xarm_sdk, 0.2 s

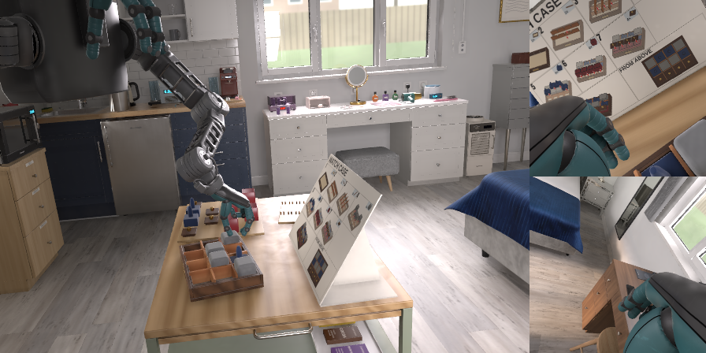R 598 -448 607, 0 0 -100, 100 0 0, 96, tips 15 -12 123, 21 106 124, 4 106 125, -13 107 122. L 465 40 117, -7 0 -100, -77 -64 5, 21, tips 15 -29 125, 24 -65 125, 7 -65 125, -10 -40 66. Base. Camera 1032 -936 590, -42 87 -28, 91 41 -7
right.set_servo_cartesian([598.0, -448.2, 606.8, -179.9, -0.1, 90.1])
right.set_gripper_position(850)
right.move_thumb(15.0, -12.0, 123.1)
right.move_index(21.1, 105.6, 124.2)
right.move_middle(4.0, 106.3, 125.3)
right.move_ring(-12.5, 106.7, 121.6)
left.set_servo_cartesian([465.2, 39.5, 116.9, 177.0, 2.3, -50.5])
left.set_gripper_position(190)
left.move_thumb(15.1, -28.5, 124.8)
left.move_index(24.2, -65.1, 125.5)
left.move_middle(6.8, -64.9, 125.5)
left.move_ring(-9.7, -40.3, 65.8)
base.move(0.0, 0.0, 0.0)

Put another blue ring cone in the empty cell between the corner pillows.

right.set_servo_cartesian([597.9, -447.8, 606.4, -179.9, -0.1, 90.1])
right.move_thumb(14.9, -12.0, 123.1)
left.set_servo_cartesian([433.2, 88.5, 120.5, 177.3, 2.0, -51.4])
left.set_gripper_position(191)
left.move_thumb(15.5, -28.5, 124.9)
left.move_index(24.3, -65.9, 125.2)
left.move_middle(6.9, -65.6, 124.7)
left.move_ring(-9.7, -40.0, 65.3)
base.move(-0.1, -0.2, 0.0)
